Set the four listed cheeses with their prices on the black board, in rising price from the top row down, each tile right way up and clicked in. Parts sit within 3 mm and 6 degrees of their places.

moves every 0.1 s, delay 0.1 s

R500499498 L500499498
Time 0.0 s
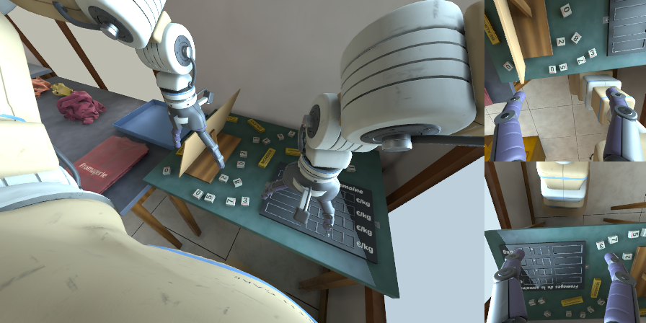C549 R531588290500600500413500550126t500426646i500574647e572498257 L472578325500600500587500450126t500575646i500426647e419494320 E530549

B500503503
B500510512
B500519525
L497499500 B500529537
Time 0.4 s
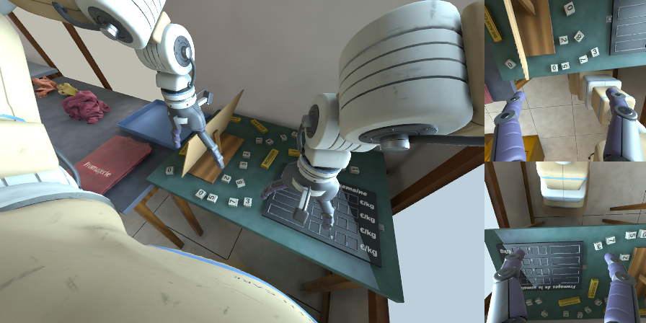C549 R531588290499600500413500550126t500426646i500574647e572499256 L471578325499600500587500450126t500575646i500426647e419495321 E530549

B500538547
B500545556
B499551565
B498556571
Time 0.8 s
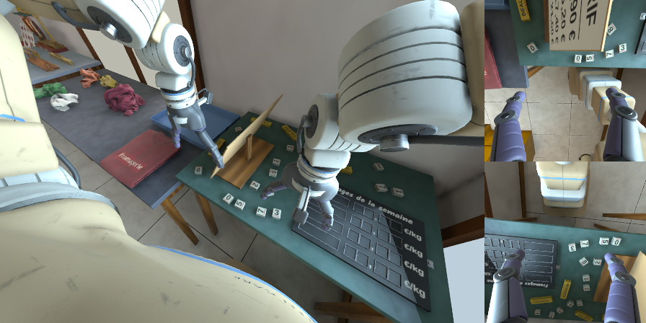C550 R531588290500600500413500550126t500426646i500574647e571498257 L471578325500600500587500450126t500575646i500426647e418495320 E530549

B498558573
B498561576
B498560575
B498558573
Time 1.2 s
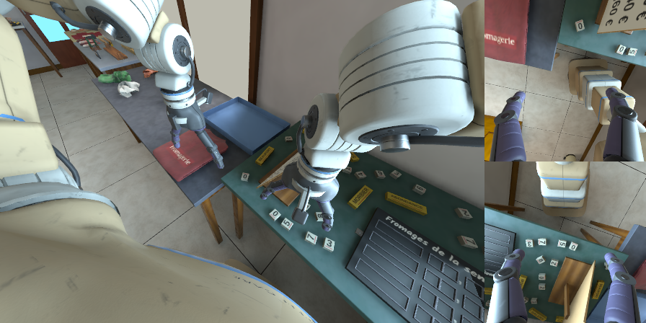C550 R531588290500600500413500550126t500426646i500574647e575498252 L471578325500600500587500450126t500575646i500426647e424495320 E530549

B498555570
B499550563
B499543554
R503499498 B499535545
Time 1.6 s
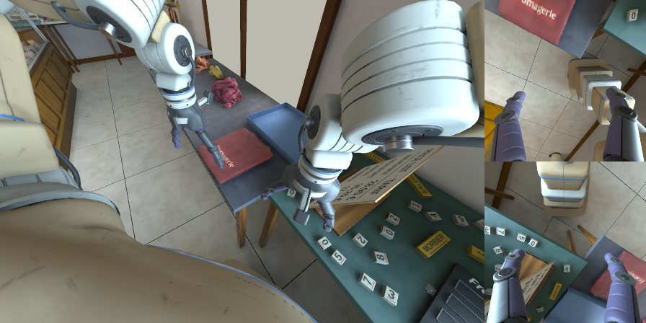C550 R532588289500600499413500550126t500426646i500574647e573498256 L472578325500600499587500450126t500575646i500426647e420494319 E530549

B500528535
B500518522
B500508510
hold
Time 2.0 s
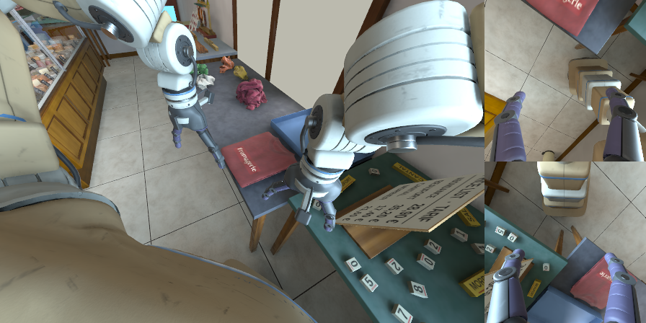C550 R532588289500600499413500550126t500426646i500574647e574498255 L473578325500600499587500450126t500575646i500426647e422494320 E530549

hold
hold
hold
hold
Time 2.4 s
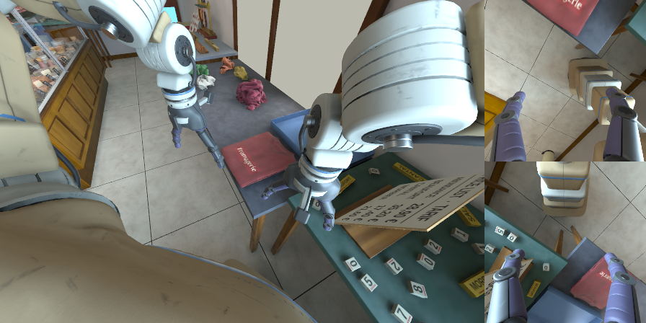C549 R531588290500600500413500550126t500426646i500574647e572498257 L472578325500600500587500450126t500575646i500426647e419494320 E530549

E488501
E464502
E432505
R501499498 E400507
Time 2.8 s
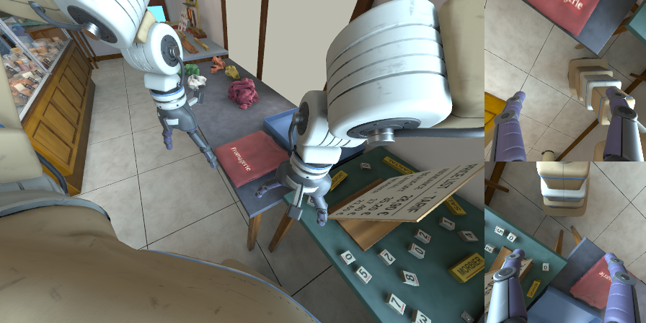C550 R524588293500600500408500539126t500426646i500574647e568498266 L460578321500600500592500462126t500575646i500426647e409494309 E522549

E374509
E359510
E352510
E358510
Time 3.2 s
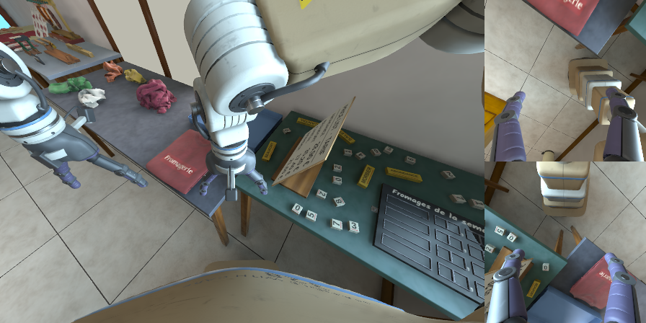C552 R486587296500600500402500482126t500426646i500574647e538498297 L417577284500600500598500518126t500575646i500426647e381494246 E489552

E376508
E404507
E438504
hold
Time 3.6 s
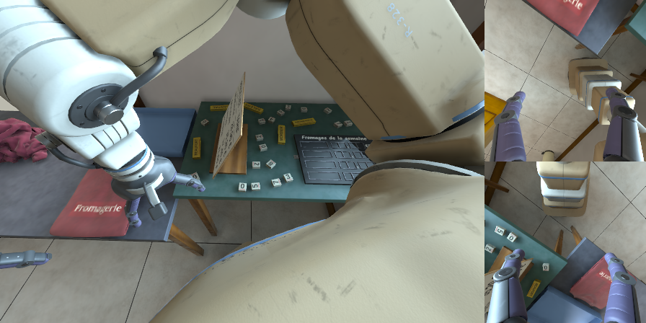C554 R460587283500600500419500442126t500426646i500574647e507497307 L403577244500600500581500558126t500575646i500426647e386493194 E464553

hold
hold
hold
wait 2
R500506508500508500500t500502500i500498500
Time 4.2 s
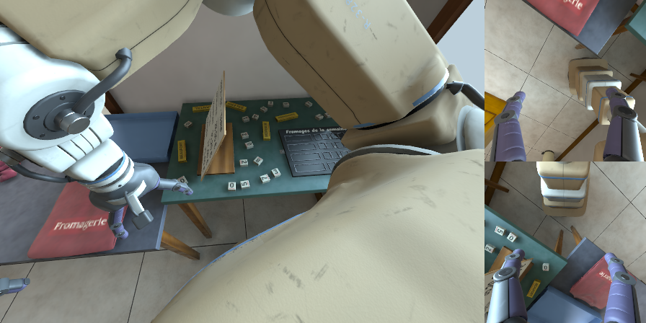C554 R456587280500600500423500436126t500426646i500574647e501497307 L402577237500600500577500564126t500575646i500426647e389493186 E460554

R497515518500517500500t500512500i500488500
R493526529500527500500
R491533537500535501500t500511500i500489500
R490537542500540501500t500507499i500490499
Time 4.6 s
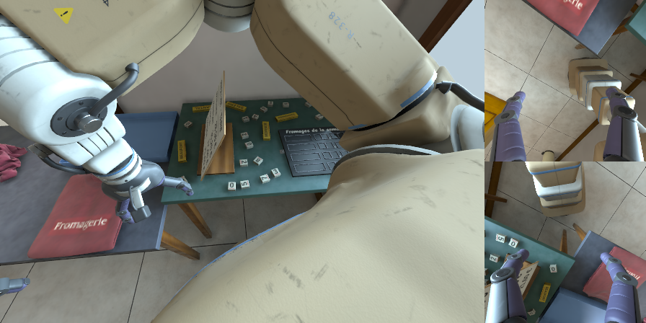C554 R454593288501600499410500456112t500435647i500564647e500503311 L402577237500600500577500564126t500575646i500426647e389493186 E460554

R490541545501543501500t500506500i500489500
R489541546501544501500t500505500i500489500e494537512
R489540545501544501500t500506500i500488500e493537506
R489538544501542501500t500507500i500489500e493541503
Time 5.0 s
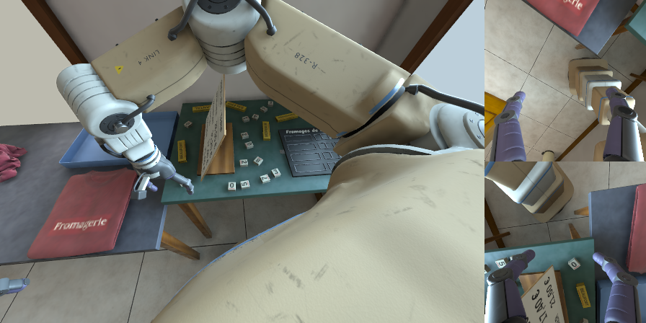C554 R449611307500600499402501518093t500443646i500552647e497519319 L402577236500600500577500564126t500575646i500426647e389493185 E460554

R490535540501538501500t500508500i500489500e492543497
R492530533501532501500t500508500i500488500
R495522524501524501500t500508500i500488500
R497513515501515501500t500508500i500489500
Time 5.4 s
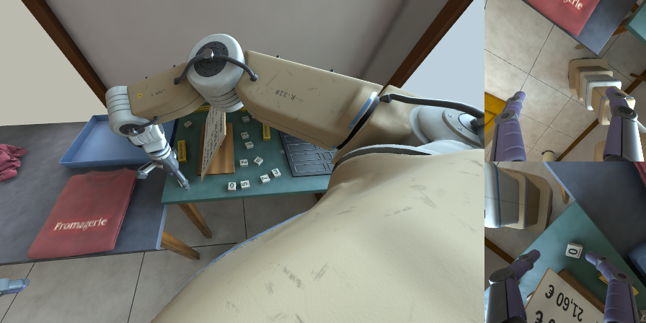C554 R444628324501600499428501569071t500452646i500540647e494536318 L402577236500600500577500564126t500575646i500426647e389493185 E460554

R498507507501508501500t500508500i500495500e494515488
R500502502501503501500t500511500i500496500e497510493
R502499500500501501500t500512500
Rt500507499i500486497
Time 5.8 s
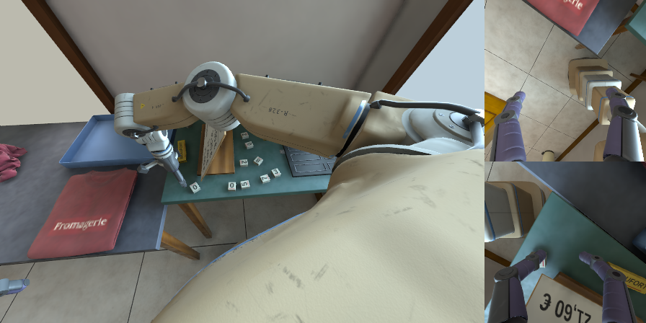C554 R443632329500600500439500579052t500462646i500530647e492542314 L402576236500600500577500564126t500575646i500426647e389493185 E460554

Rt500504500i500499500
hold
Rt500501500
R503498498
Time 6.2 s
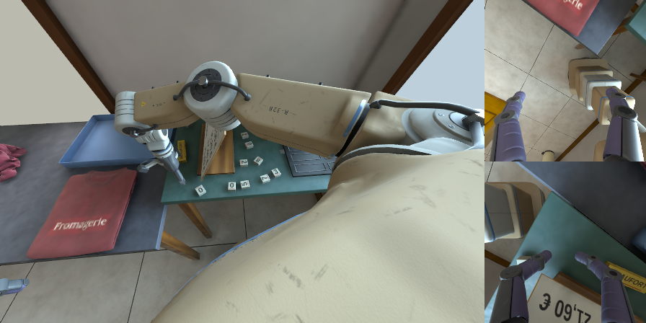C554 R443632329500600500439500580040t500470646i500527647e492542315 L402576236500600500577500564126t500575646i500426647e389493185 E460554

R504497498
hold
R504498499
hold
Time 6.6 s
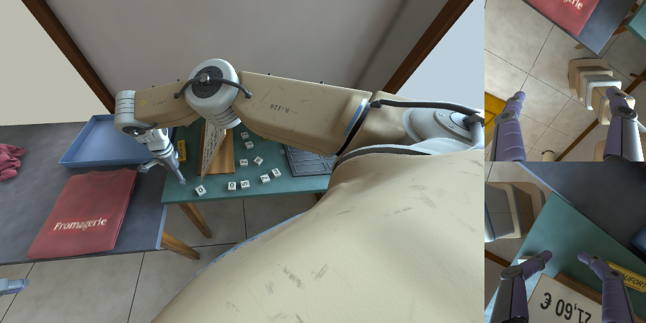C554 R443631329500600500439500580041t500471646i500528647e493541316 L402576236500600500577500564126t500575646i500426647e389493185 E460554

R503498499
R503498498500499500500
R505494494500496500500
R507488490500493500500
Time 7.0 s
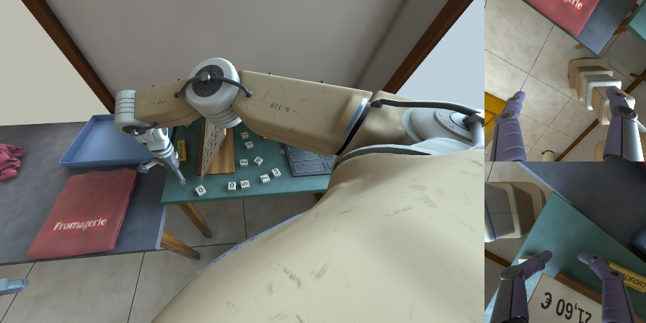C554 R443631328500600500439500579041t500471646i500528647e493541316 L402576236500600500577500564126t500575646i500426647e389493185 E460554

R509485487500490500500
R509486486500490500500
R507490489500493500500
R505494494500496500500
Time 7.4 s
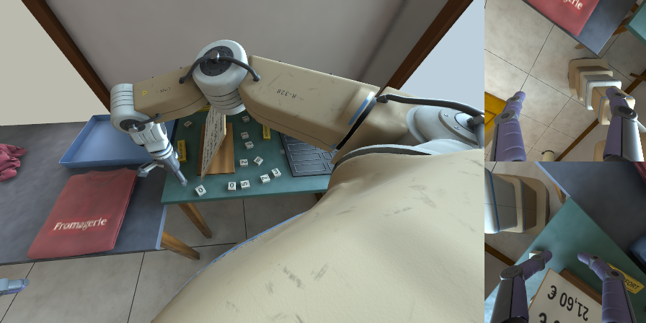C554 R446625323499600500428499570041t500471646i500528647e496535321 L402576236500600500577500564126t500575646i500426647e389493185 E460554

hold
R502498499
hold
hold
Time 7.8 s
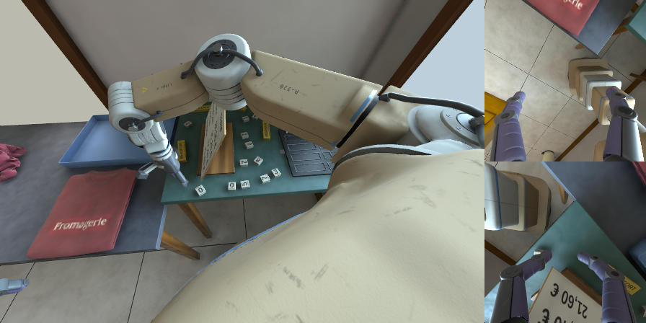C554 R446625322499600500427499568041t500471646i500528647e497535322 L402576236500600500577500564126t500575646i500426647e389493185 E460554

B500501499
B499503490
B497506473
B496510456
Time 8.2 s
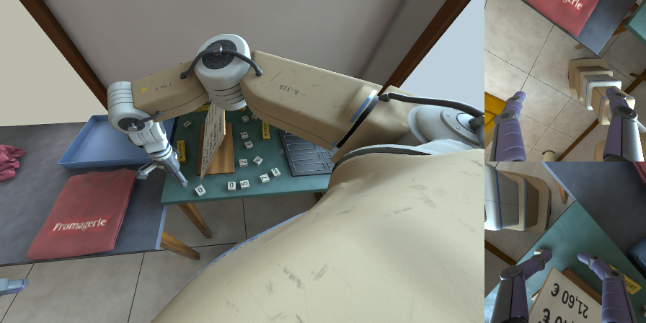C554 R446625322500600500427500568041t500471646i500528647e497535321 L402576236500600500577500564126t500575646i500426647e389493185 E460554

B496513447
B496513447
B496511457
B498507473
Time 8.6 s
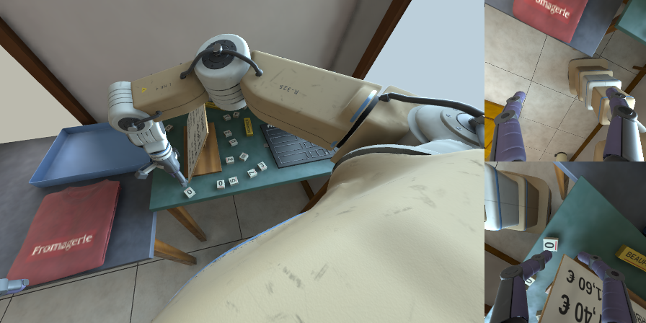C554 R446625322500600500427500568041t500471646i500528647e498535321 L402576236500600500577500564126t500575646i500426647e388493186 E460554

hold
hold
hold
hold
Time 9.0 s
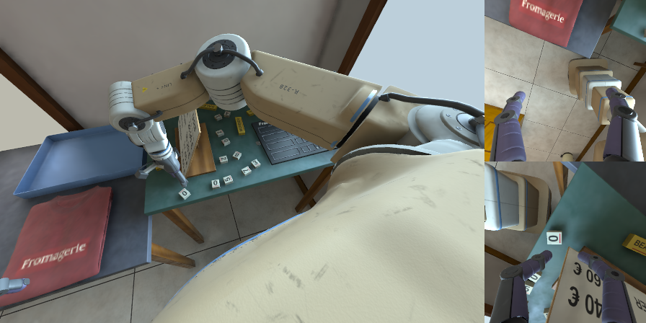C554 R446625322499600500427500568041t500471646i500528647e497535322 L402576237500600500577500564126t500575646i500426647e389493185 E460554

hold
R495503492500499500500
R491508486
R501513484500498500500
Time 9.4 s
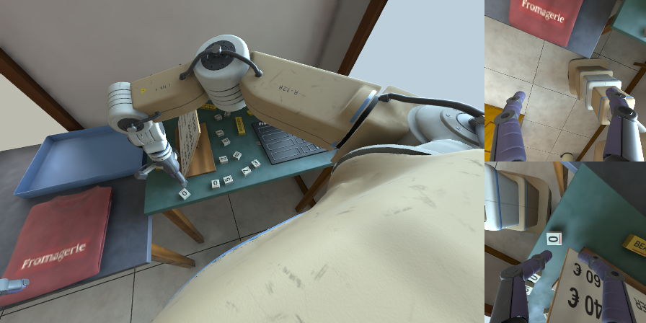C554 R444626319500600500426500567041t500471646i500528647e494537318 L402576236500600500577500564126t500575646i500426647e389493185 E460554

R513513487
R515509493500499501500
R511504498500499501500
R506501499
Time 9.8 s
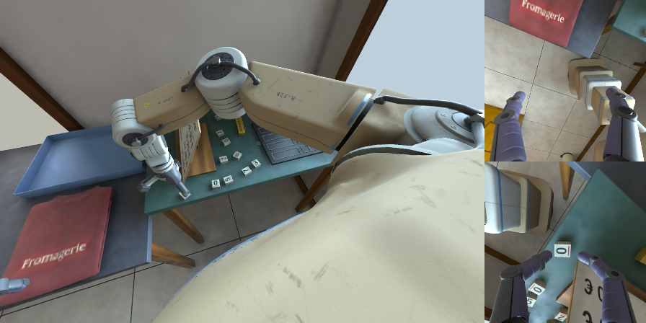C554 R448631315499600500425499566041t500471646i500528647e497539322 L402576236500600500577500564126t500575646i500426647e389493185 E460554

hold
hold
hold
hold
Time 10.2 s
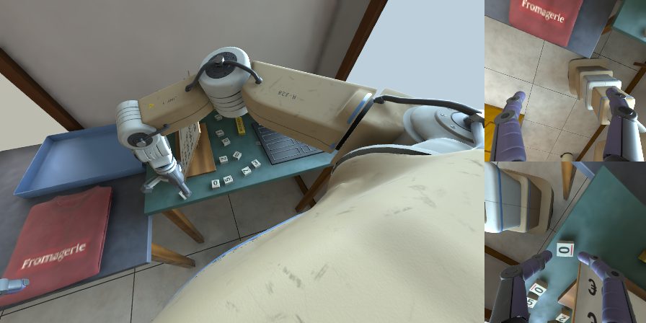C554 R448632315499600500424499566041t500471646i500528647e497539322 L402576236500600500577500564126t500575646i500426647e389493185 E460554

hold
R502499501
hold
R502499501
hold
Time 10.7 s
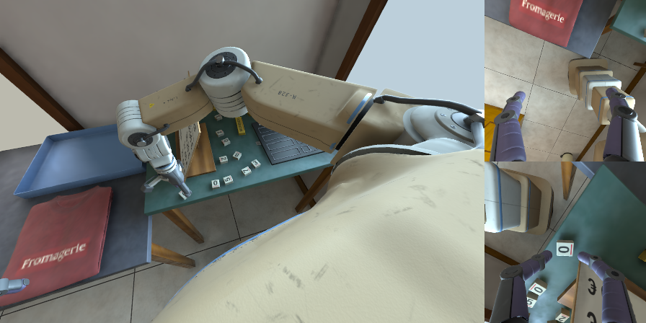C554 R448632316499600500424499565041t500471646i500528647e497539322 L402576236500600500577500564126t500575646i500426647e389493185 E460554

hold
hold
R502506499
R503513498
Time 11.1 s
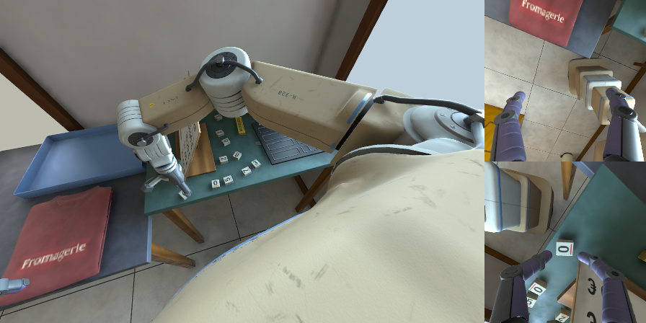C554 R448633316499600500424500565041t500471646i500528647e497540322 L402576236500600500577500564126t500575646i500426647e389493185 E460554

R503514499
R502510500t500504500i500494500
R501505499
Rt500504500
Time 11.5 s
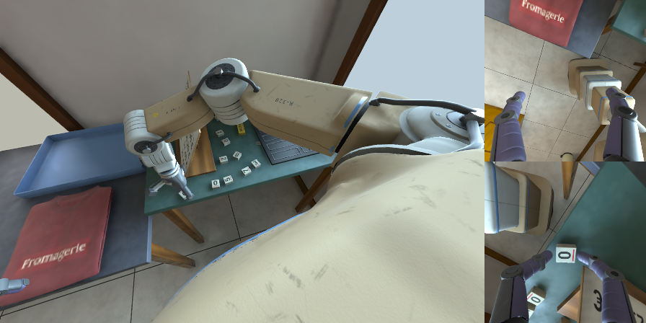C554 R448638315499600500424500565037t500472646i500526647e497543321 L402576236500600500577500564126t500575646i500426647e389493185 E460554

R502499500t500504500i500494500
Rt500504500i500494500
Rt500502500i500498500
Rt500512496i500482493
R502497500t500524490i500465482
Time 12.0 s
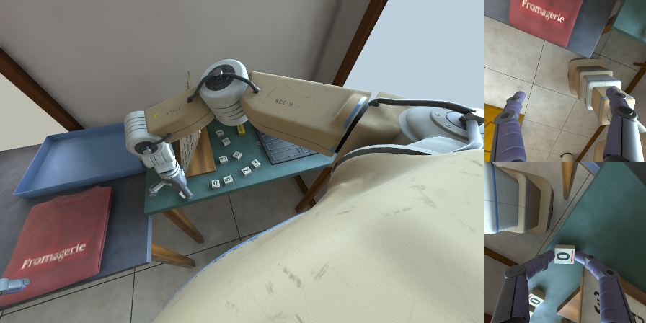C554 R448638315499600500424499565028t500476646i500521647e497544321 L402576236500600500577500564126t500575646i500426647e389493185 E460554

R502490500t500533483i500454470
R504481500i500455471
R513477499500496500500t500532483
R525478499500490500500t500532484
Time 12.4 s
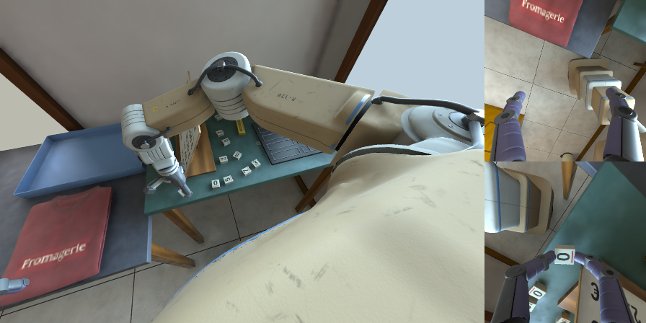C554 R450633315499600500424499565025t500478645i500520646e498541323 L402576236500600500577500564126t500575646i500426647e389493185 E460554

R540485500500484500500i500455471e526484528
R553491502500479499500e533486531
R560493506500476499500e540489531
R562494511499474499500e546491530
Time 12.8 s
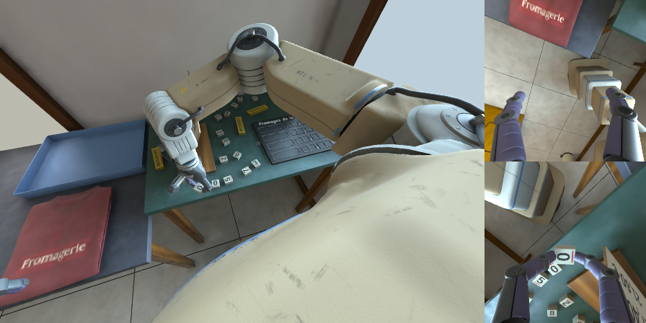C554 R468627316499600501410499543025t500478645i500520646e509534335 L402576236500600500577500564126t500575646i500426647e389493185 E460554

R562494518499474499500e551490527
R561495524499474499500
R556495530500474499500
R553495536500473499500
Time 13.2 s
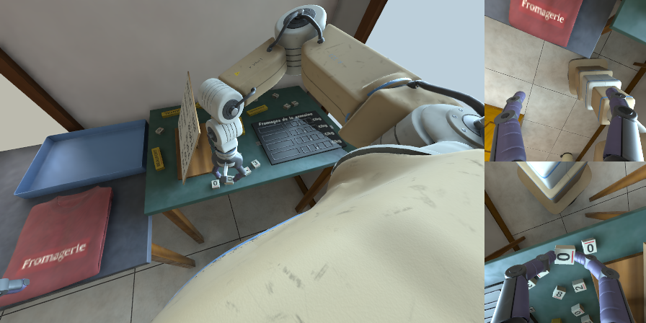C554 R494625325498600500400498504025t500478645i500520646e532531347 L402577236500600500577500564126t500575646i500426647e388493185 E460554

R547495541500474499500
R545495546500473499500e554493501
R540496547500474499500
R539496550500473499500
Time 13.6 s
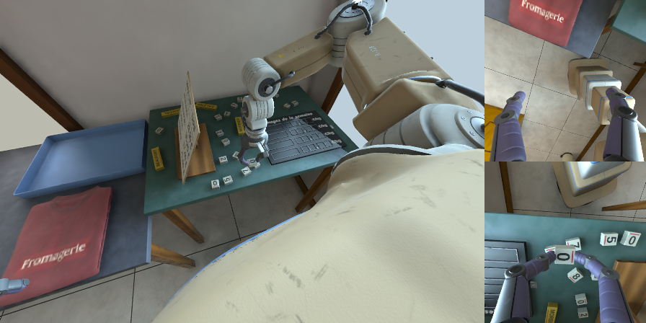C554 R514623343499600499406498465025t500478645i500520646e558528350 L402576236500600500577500564126t500575646i500426647e388493185 E460554

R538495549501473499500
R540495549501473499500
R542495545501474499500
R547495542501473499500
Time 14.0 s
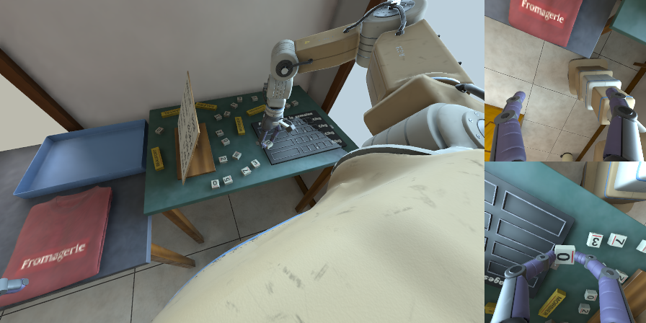C554 R533622367499600498431498428025t500478645i500520646e577528346 L402576236500600500577500564126t500575646i500426647e388493185 E460554

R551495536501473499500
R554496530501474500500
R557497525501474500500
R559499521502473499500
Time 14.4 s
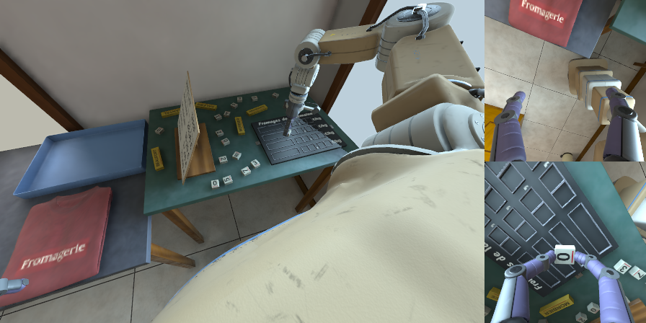C554 R554621380499600498460498408025t500478645i500520646e584529343 L402576236500600500577500564126t500575646i500426647e388493185 E460554

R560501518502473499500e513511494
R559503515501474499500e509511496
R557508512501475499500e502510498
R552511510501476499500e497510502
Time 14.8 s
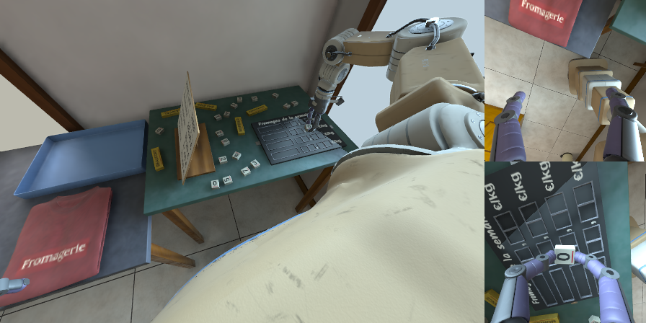C554 R580623388499600499498499400025t500478645i500520646e591533340 L402576236500600500577500564126t500575646i500426647e388493185 E460554

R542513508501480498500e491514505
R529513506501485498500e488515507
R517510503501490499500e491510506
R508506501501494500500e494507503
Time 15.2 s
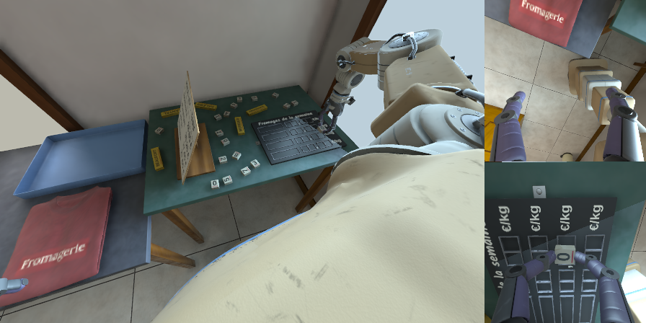C554 R597629391500600499526499403025t500478645i500520646e588539342 L402576236500600500577500564126t500575646i500426647e388493185 E460554

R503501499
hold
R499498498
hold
